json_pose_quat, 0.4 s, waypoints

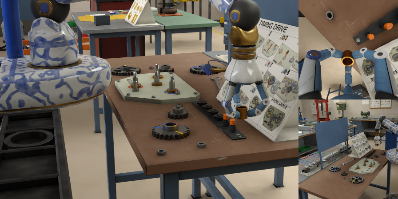R 503 -363 76, 1 -1 -100, 91 42 1, 23, tips 0 -22 132, 16 9 133, -15 9 132. Base. Camera 34 -1404 452, 21 94 -28, 97 -22 -3
{"arm": {"position": [0.503, -0.363, 0.076], "rotation": [0.006, 0.538, 0.843, 0.001], "gripper": 0.023, "thumb": [0.000, -0.022, 0.132], "index": [0.016, 0.009, 0.133], "middle": [-0.015, 0.009, 0.132]}, "base": [0.000, 0.000, 0.000]}

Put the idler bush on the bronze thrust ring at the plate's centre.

{"arm": {"position": [0.485, -0.347, 0.108], "rotation": [0.001, 0.538, 0.843, 0.000], "gripper": 0.008, "thumb": [0.000, -0.016, 0.128], "index": [0.008, 0.003, 0.127], "middle": [-0.008, 0.004, 0.127]}}
